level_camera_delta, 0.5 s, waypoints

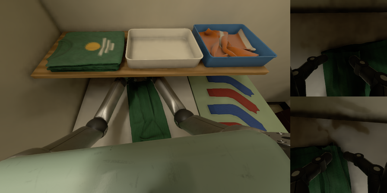R 50 677 595, -2 90 44, 99 -6 16, 19, tips 0 -21 144, 23 97 134, 0 15 145, -23 101 131. L -127 678 563, -1 90 44, 100 4 -6, 37, tips 0 28 145, 23 -98 133, 0 -27 146, -23 -103 129. Base. Head -6 59. Camera 1486, 0 86 52, 100 0 0

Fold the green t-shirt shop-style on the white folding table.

R490518498499503500512t500496502i500506495m500508502r500502498 L477511496497485495499t500500500i500495496m500501500r500500500 B500500500
